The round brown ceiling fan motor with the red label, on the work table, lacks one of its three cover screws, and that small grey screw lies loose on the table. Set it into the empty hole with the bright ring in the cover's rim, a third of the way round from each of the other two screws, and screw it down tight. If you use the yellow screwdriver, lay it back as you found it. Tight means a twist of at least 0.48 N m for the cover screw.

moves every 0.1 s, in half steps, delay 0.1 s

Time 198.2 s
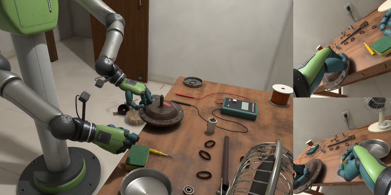C530 R495623407554550568579497439005t518533607i518561608m506544574r490540566l478539559e382575431 L501627448525597492407526526000t535439586i517444627m505454586r489458584l474458582e469564541

Lt494506498m501501494r500500493
L495500506501500496500t497503498i500505499l500500498
L478500525497500484500t498502498m500499497
L462504549493502477500l500500499e512516542
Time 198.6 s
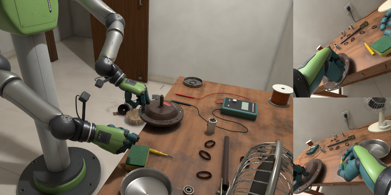C530 R495623407554550568579497439005t518533607i518561608m506544574r490540566l478539559e382575431 L500627449528596492408529526000t522455581i517449625m506457575r490460566l478461560e469565543

L455510567492502473500e512520555
L458518577492502473500e507526558
L472530581492502473500e500528558
L491542576495500474500e496528549
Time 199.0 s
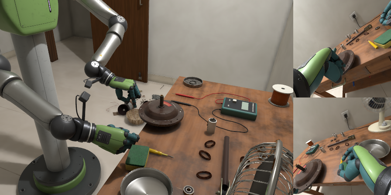C530 R495623407554550568579497439005t518533607i518561608m506544574r490540566l478539559e382575431 L492628461544589487415546525000t521456580i517452625m506456575r490460566l478462560e471568553

L509550554497500482500e492524531
L518544526e491516513
L513524509499500498500e495506504
hold
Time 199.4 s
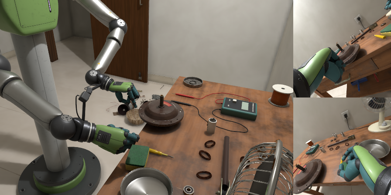C530 R495623407554550568579497439005t518533607i518561608m506544574r490540566l478539559e382575431 L494638473555582484422557524000t521456580i517452625m506456575r490460566l478462560e469573560

hold
L506502498
L512504497
L513502496498500501500
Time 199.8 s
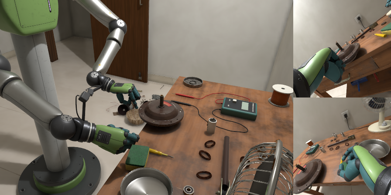C530 R495623407554550568579497439005t518533607i518561608m506544574r490540566l478539559e382575431 L495638473555582484422558524000t521456580i517452625m506456575r490460566l478462560e469573560

L515500496
L519500494
L525500493
L531500491
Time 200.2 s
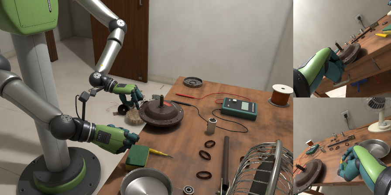C530 R495623407554550568579497439005t518533607i518561608m506544574r490540566l478539559e382575431 L498639472555582483422557524000t521456580i518457623m506456575r490460566l478462560e470573560

L537500491
L541500492i497486506
L541498492i497484506
L537498491i497485505e505488488
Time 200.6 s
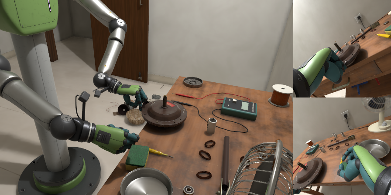C530 R495623407554550568579497439005t518533607i518561608m506544574r490540566l478539559e382575431 L503639470554582483422557524000t521457581i519461621m506456575r490460566l478462560e470572559

L535496492i498485505
L532496495i498487504
L527496494i497485505
L518496497i497486504
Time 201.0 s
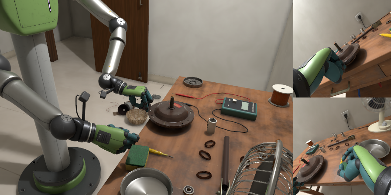C530 R495623407554550568579497439005t518533607i518561608m506544574r490540566l478539559e382575431 L509639468555582483422557524000t521456580i518458622m506456575r490460566l478462560e470571557

Li497485505
Li497484504
Li497485504
Rt500501500 Li497483504
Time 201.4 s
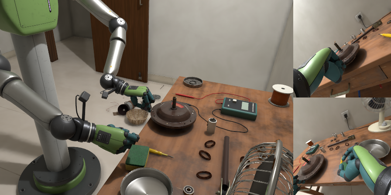C530 R495623407554550568579497439005t518533607i518561608m506544574r490540566l478539559e382575431 L510639468554582483421557524000t521456580i518455623m506456575r490460566l478462560e470571556

Rt512505502i500505503m500499504r500500502
Rt534521499i497535511m498509530r500498515l501498505 Li497482504
Rt544538489i501564502m496551551r497523547l497507529
Rt534550475i505567488m498596531r493574548l488543544
Rt508552467i510546479m500595499r493604512l477576524 Li497482504
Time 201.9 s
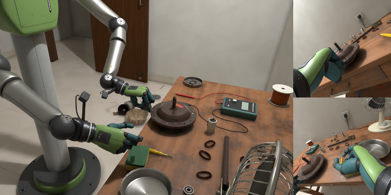C530 R495623407554550568579497439009t550551607i516596619m504554608r490540587l481538569e382575431 L509639468554582483421557524000t521456580i518455624m506456575r490460566l478462560e470571556

Rt491537475i508520485l484571499
Rt491516488i505504497m501518487r500527487l493536488 Li497481504
Rt498499502i498488511m500500499r500502498l499511492
Rt498485510i491460526m499457518r501474515l500496503 Li497480504
